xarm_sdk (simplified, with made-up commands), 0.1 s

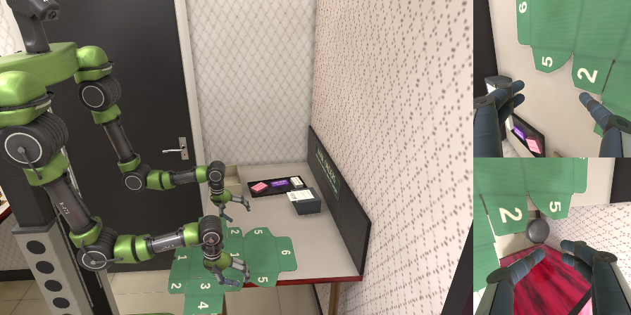R 574 -188 944, 60 0 -80, 80 0 60, 24, tips 0 -20 144, 12 21 146, -12 21 146. L 576 186 944, 60 0 -80, -80 0 -60, 85, tips 0 51 146, 12 -50 147, -12 -50 147. Base. Camera 602 -955 1797, -1 89 -45, 100 -2 -6
right.set_servo_cartesian([574.2, -188.4, 943.9, 142.8, -0.1, 89.9])
right.set_gripper_position(160)
right.move_thumb(0.0, -19.8, 144.2)
right.move_index(11.5, 20.9, 145.7)
right.move_middle(-11.5, 20.9, 145.7)
left.set_servo_cartesian([576.3, 185.6, 943.7, -142.9, 0.2, -90.1])
left.set_gripper_position(571)
left.move_thumb(0.0, 51.3, 145.7)
left.move_index(11.5, -50.5, 146.8)
left.move_middle(-11.5, -50.5, 146.8)
base.move(0.0, 0.0, 0.0)

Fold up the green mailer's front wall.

right.set_servo_cartesian([570.6, -188.5, 945.9, 142.7, -0.1, 89.9])
right.set_gripper_position(200)
right.move_thumb(0.0, -24.1, 145.6)
right.move_index(11.5, 23.5, 146.4)
right.move_middle(-11.5, 23.5, 146.4)
left.set_servo_cartesian([572.8, 185.4, 945.6, -142.8, 0.2, -90.1])
left.set_gripper_position(574)
left.move_thumb(0.0, 51.4, 145.9)
left.move_index(11.5, -50.8, 146.7)
left.move_middle(-11.5, -50.8, 146.7)
base.move(-35.8, 8.5, -0.1)
